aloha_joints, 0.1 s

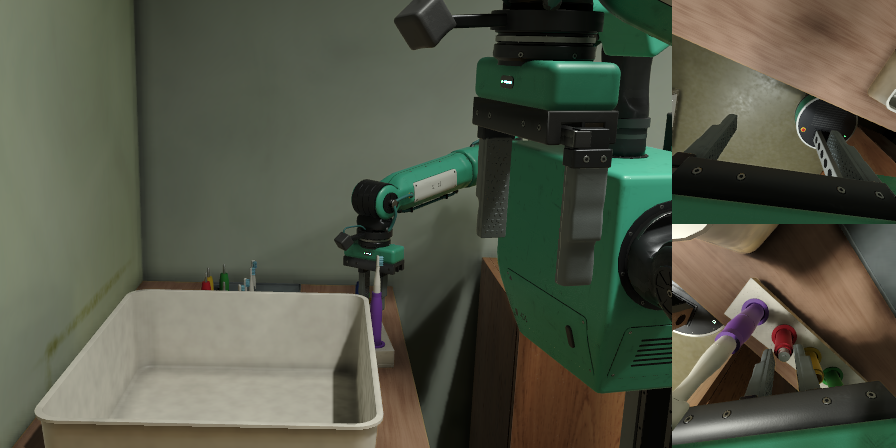R joints 88 114 -100 142 -99 82 -15, 256 -463 98, -1 0 -100, 70 -71 0, 24. L joints 166 67 -135 97 118 -115 25, 432 488 474, 0 0 -100, 0 -100 0, 110. Torso joints 598. Base. Camera 685 968 606, -23 -95 -23, -97 23 2
[2.904, 1.176, -2.348, 1.695, 2.066, -2.009, 0.442, 1.00, 1.536, 1.987, -1.745, 2.486, -1.727, 1.439, -0.268, 0.22, 0.598, 0.000, 0.000, 0.000]

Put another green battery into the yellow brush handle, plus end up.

[2.904, 1.176, -2.348, 1.696, 2.066, -2.009, 0.442, 1.00, 1.546, 1.994, -1.705, 2.491, -1.690, 1.472, -0.274, 0.22, 0.599, 0.000, 0.000, 0.000]
